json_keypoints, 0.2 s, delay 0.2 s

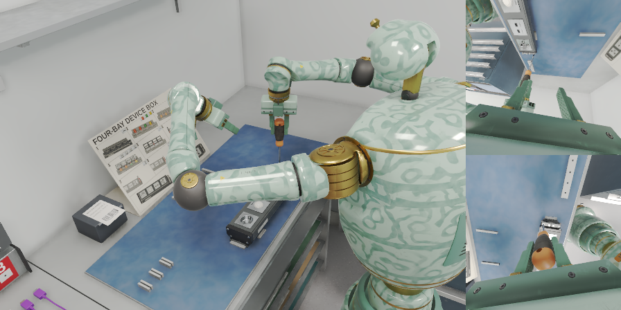R 485 75 214, 1 -1 -100, -68 -73 0, 33. L 512 254 285, 12 -67 -73, 98 17 0, 55. Base. Camera -416 778 904, 72 -41 -56, -54 -84 -8
{"right": {"points": [483.3, 75.7, 334.1, 502.9, 94.3, 214.3, 467.0, 55.5, 214.0]}, "left": {"points": [498.0, 334.5, 373.1, 549.0, 260.9, 284.8, 474.7, 247.8, 285.0]}, "base": [0.0, 0.0, 0.000]}

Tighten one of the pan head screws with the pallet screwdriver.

{"right": {"points": [481.4, 75.1, 332.5, 492.2, 74.6, 212.6, 472.2, 75.2, 212.4]}, "left": {"points": [498.0, 334.8, 372.9, 549.0, 261.1, 284.6, 474.7, 248.0, 284.9]}, "base": [-0.1, 0.1, 0.000]}
